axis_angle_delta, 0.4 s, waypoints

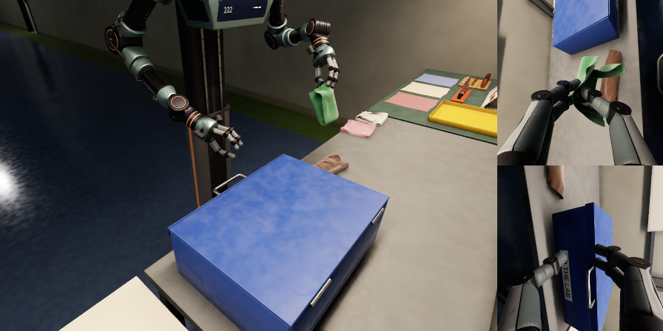R 283 -213 993, 85 26 -45, 47 0 88, 40, tips 0 -29 146, 12 28 147, -12 28 147. L 376 173 1145, 57 -47 -68, -76 0 -64, 0, tips 0 8 147, 12 -6 148, -12 -7 148. Base. Camera 884 -785 1458, -58 62 -54, 73 69 0

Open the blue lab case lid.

right position: 0.0 -0.1 0.0; gripper: 4.0; thumb: 0.0 0.0 0.0; index: 0.0 0.0 0.0; middle: 0.0 0.0 0.0
left position: 0.0 -0.2 0.0; thumb: 0.0 -1.9 -0.9; index: 0.0 1.5 -0.7; middle: 0.0 1.4 -0.6
base: 1.1 -9.5 0.0
